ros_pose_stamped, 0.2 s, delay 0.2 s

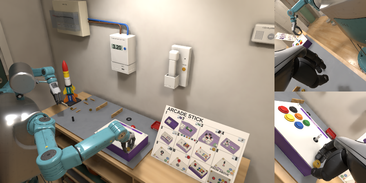R 361 -577 94, -1 0 -100, 99 11 -1, 25, tips 15 27 124, 24 67 125, 6 67 125. L 387 75 143, 0 0 -100, 18 98 0, 15, tips 15 -32 124, 24 -62 125, 6 -61 125. Base. Camera -238 -1089 842, 71 53 -46, 59 -80 -1
right_pose: {position: {x: 0.3610, y: -0.5767, z: 0.0944}, orientation: {x: -0.665, y: -0.747, z: 0.001, w: 0.005}}
right_gripper: {position: 0.0246}
right_thumb: {thumb_x: 0.0148, thumb_y: 0.0272, thumb_z: 0.1243}
right_index: {index_x: 0.0236, index_y: 0.0667, index_z: 0.1249}
right_middle: {middle_x: 0.0065, middle_y: 0.0668, middle_z: 0.1253}
left_pose: {position: {x: 0.3869, y: 0.0755, z: 0.1432}, orientation: {x: 0.089, y: 0.996, z: 0.000, w: 0.000}}
left_gripper: {position: 0.0145}
left_thumb: {thumb_x: 0.0151, thumb_y: -0.0319, thumb_z: 0.1239}
left_index: {index_x: 0.0238, index_y: -0.0617, index_z: 0.1254}
left_middle: {middle_x: 0.0065, middle_y: -0.0612, middle_z: 0.1252}
base: {forward: 0.0000, left: 0.0000, turn_left: 0.000}

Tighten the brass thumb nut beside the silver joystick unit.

right_pose: {position: {x: 0.3611, y: -0.5758, z: 0.0949}, orientation: {x: -0.291, y: -0.957, z: 0.000, w: 0.002}}
right_gripper: {position: 0.0170}
right_thumb: {thumb_x: 0.0148, thumb_y: 0.0322, thumb_z: 0.1243}
right_index: {index_x: 0.0236, index_y: 0.0638, index_z: 0.1249}
right_middle: {middle_x: 0.0065, middle_y: 0.0630, middle_z: 0.1250}
left_pose: {position: {x: 0.3871, y: 0.0756, z: 0.1431}, orientation: {x: 0.089, y: 0.996, z: 0.001, w: 0.000}}
left_gripper: {position: 0.0146}
left_thumb: {thumb_x: 0.0152, thumb_y: -0.0319, thumb_z: 0.1239}
left_index: {index_x: 0.0238, index_y: -0.0611, index_z: 0.1261}
left_middle: {middle_x: 0.0065, middle_y: -0.0607, middle_z: 0.1255}
